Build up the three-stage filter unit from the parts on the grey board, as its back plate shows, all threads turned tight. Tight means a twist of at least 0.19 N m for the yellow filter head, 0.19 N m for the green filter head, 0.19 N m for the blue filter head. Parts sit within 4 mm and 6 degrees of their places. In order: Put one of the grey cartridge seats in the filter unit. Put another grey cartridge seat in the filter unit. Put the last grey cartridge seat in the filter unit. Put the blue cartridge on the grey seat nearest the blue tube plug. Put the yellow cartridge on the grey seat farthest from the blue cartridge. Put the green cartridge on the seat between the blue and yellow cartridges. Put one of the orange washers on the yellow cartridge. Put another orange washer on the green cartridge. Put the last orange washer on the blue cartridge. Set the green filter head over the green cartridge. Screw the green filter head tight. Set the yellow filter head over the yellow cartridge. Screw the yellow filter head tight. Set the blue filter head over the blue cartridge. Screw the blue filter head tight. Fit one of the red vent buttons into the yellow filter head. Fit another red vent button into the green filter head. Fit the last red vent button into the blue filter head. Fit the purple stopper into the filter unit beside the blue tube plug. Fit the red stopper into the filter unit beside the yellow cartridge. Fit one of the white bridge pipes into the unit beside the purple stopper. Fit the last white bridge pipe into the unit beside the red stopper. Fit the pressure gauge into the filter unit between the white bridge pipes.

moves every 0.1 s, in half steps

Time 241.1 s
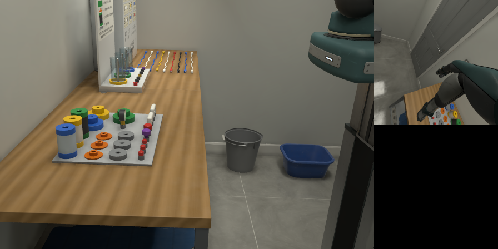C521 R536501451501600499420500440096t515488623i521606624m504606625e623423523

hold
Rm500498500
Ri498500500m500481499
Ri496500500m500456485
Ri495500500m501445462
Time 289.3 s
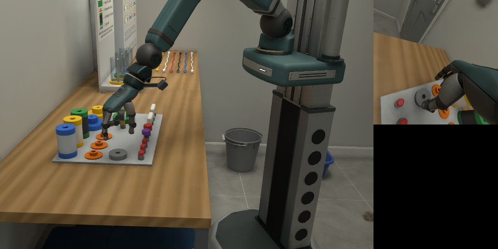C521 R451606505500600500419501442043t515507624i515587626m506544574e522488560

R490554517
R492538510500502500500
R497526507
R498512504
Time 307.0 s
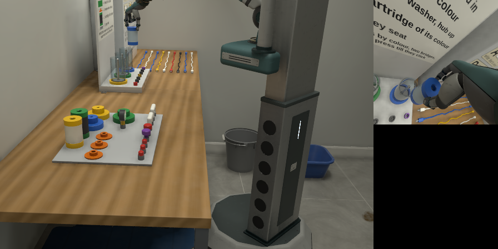C521 R431563759500600500419500558032t515514624i515578625m506545563e526485696

R480484485500496500500
R468496478500494500500
R460518474500494500500
R467540477500494500500
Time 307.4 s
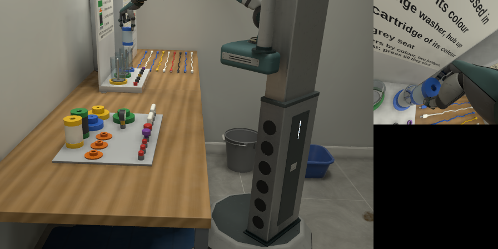C521 R424564754500600500416500555032t515514624i515578625m506545563e523489695

R480552485
R493558493
R499560498
R500558500500500500500
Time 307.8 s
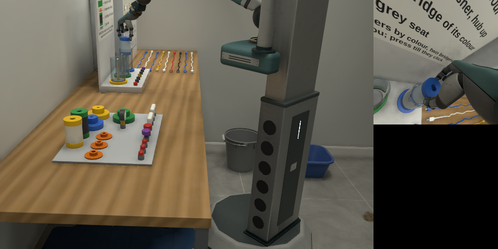C521 R422577753500600500416500554032t515514624i515578625m506545563e519494696

R500554500
R500540500
R500526500t501513498i501488498
R502514499t500504500i500496500
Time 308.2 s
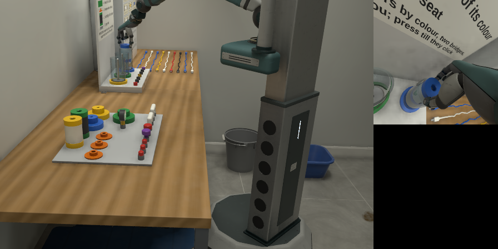C521 R422585753500600500416500554032t515514624i515578625m506545563e517498697

Rt500499500i500501500
Rt500497500i500503500
Rt500495500i500505500
Rt500495500i500506500m500499505
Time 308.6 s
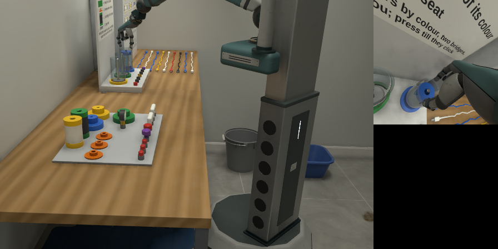C521 R422585753500600500416500554038t515510624i515583625m506544563e517499697

Rt500497500i500504500m500498507
Rm500499508
Rm500500506
Rm500501504
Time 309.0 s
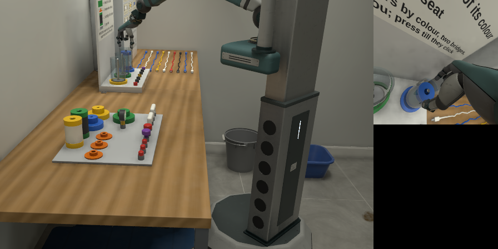C521 R422585753500600500416500554041t515508624i515586625m506543572e517499697

hold
hold
R500486500t500498500i500502500m500500501
R502472499
R510474490
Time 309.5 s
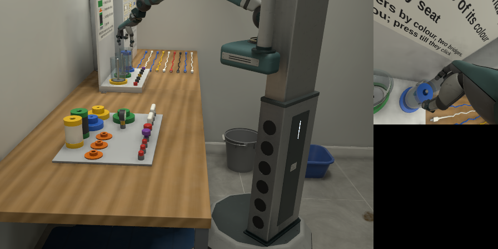C521 R422582753500600500416500554043t515507624i515587625m506544574e518497696

R518486483
R516498481
R513504487500498500500
R509506492
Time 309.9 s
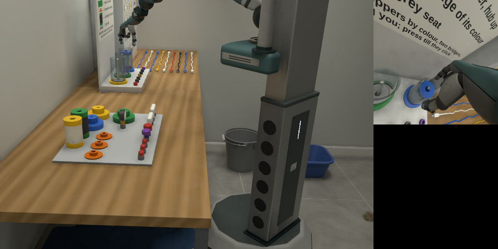C521 R426581750500600500415500553044t515506624i515587625m506544574e520492695

hold
hold
hold
B497500504
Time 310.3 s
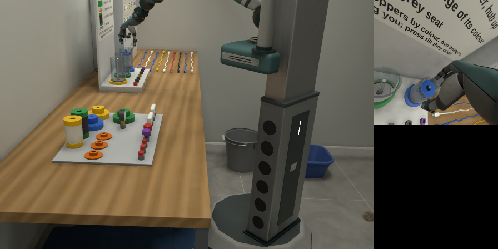C521 R426581749500600500415500553044t515506624i515587625m506544574e520491694

B489500514
B477499527
R501496494 B465499537
B456499543
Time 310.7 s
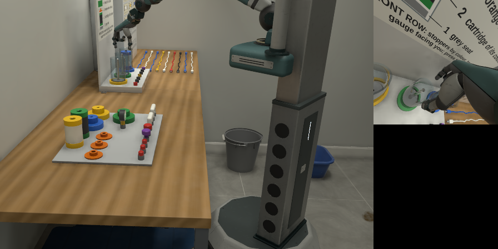C521 R423582720500600500410500543044t515506624i515587625m506544574e522492680

R503496501 B450499552
R502498499 B445498561
B443498566
B445498564
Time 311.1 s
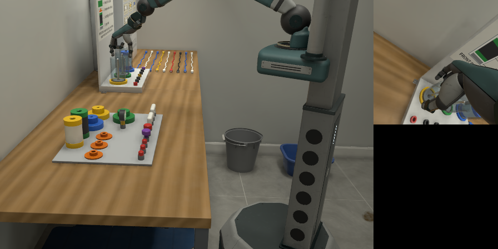C521 R430581669500600500403500524044t515506624i515587625m506544574e535491651

B450499560
B457499553
B466500543
B477500530
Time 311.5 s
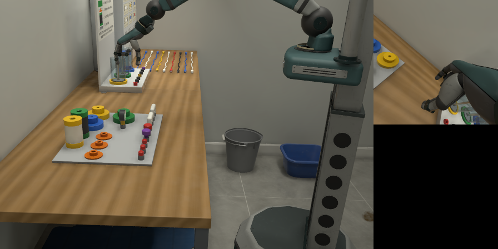C521 R442581632500600500400500509044t515506624i515587625m506544574e549491628

B488501516
R496504505 B499501509
B509501515
B516501531
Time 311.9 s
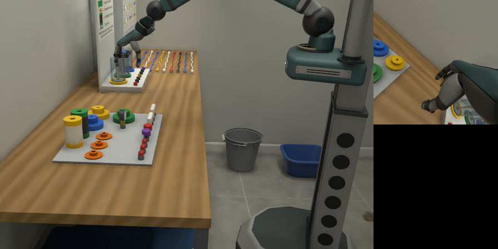C521 R441581626500600500400500505044t515506624i515587625m506544574e550491624

R498500497 B523502546
R499500496 B529503556
B534503563
B537503567
